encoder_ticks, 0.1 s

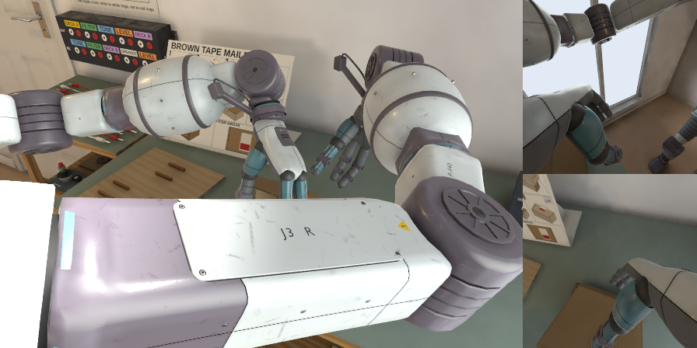R joints 75 36 -64 71 81 -85 44, 749 -182 152, -61 36 -71, 75 -3 -66, 112, tips 22 -9 153, 30 124 155, 6 124 154. L joints 69 13 -65 85 100 -87 -29, 518 -160 197, -48 11 -87, 23 97 -1, 65, tips 21 -15 153, 30 -100 154, 6 -101 154. Torso joints 545. Base. Camera 56 -500 710, 66 47 -59, 54 -84 -6
2899,2460,1323,2857,2972,1079,2546,112,22,-9,153,30,124,155,6,124,154,2837,2200,1309,3012,3190,1053,1717,65,21,-15,153,30,-100,154,6,-101,154,545,0,0,2048

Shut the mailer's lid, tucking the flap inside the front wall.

2885,2464,1322,2866,2967,1089,2551,112,22,-8,154,30,123,155,6,124,154,2837,2196,1308,3006,3190,1051,1712,65,20,-15,153,29,-100,154,6,-101,154,545,0,0,2048
